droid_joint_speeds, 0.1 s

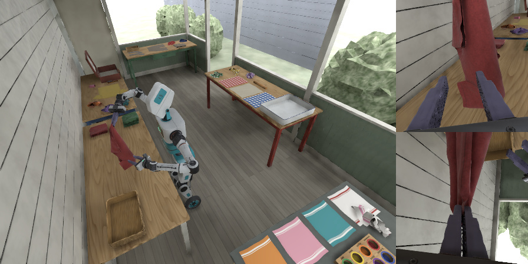R joints 141 41 -103 95 -49 46 -1, 507 -18 590, 49 74 -47, -83 55 0, 3. L joints 133 92 -135 125 149 -27 -64, 455 188 349, 52 -83 -23, -85 -53 1, 47. Torso joints 396. Base. Camera 389 1420 1506, -31 -71 -64, -90 44 -5

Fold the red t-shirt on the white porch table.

[0.03, -0.03, -0.01, -0.03, -0.02, 0.01, 0.05, 0.96, 0.13, -0.02, -0.09, -0.02, -0.01, -0.02, 0.05, 0.63, -0.013, 0.000, 0.000, 0.00]
